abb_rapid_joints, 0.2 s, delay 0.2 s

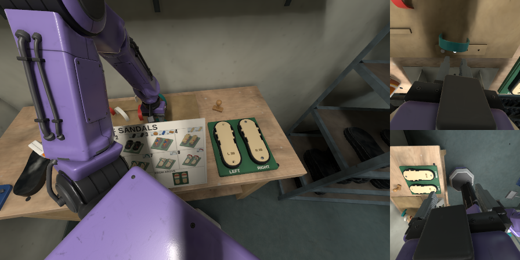R joints 156 50 57 97 80 136 -151, 419 -260 449, 0 0 -100, -62 -78 0, 94. L joints 154 13 -28 126 11 -30 6, 360 417 105, 0 0 -100, 52 -85 0, 27. Torso joints 824. Base. Head 34 55. Camera 109 40 649, 47 32 -82, 56 -83 0
T_ROB_R: MoveAbsJ [155.9,49.7,57.2,96.8,80.3,136.1,-151.4], vmax, fine, tool0;
T_ROB_R: g_MoveTo 94.0;
T_ROB_L: MoveAbsJ [154.3,12.5,-27.8,125.6,11.4,-30.3,5.6], vmax, fine, tool0;
T_ROB_L: g_MoveTo 27.0;
Set_torso [824.3];
Set_base [0.0,0.0,0.0];
Set_head [34.0,55.3];

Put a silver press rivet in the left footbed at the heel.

T_ROB_R: MoveAbsJ [156.0,49.8,57.2,96.9,80.2,136.1,-151.5], vmax, fine, tool0;
T_ROB_L: MoveAbsJ [144.8,17.3,-25.0,123.1,9.4,-21.0,2.7], vmax, fine, tool0;
Set_head [34.0,55.2];
